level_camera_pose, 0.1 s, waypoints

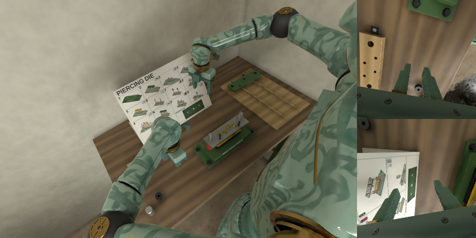R 38 625 650, 0 100 0, 79 0 -62, 68. L -90 665 312, 0 100 0, 58 0 -81, 24. Base. Camera 779, -9 79 61, 99 12 0
R509656412500600500579500438068 L477666328500600500558500419024 B500500500

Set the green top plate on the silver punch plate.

R529661425500600500572500431069 L470669318500600500577500436024 B500500501
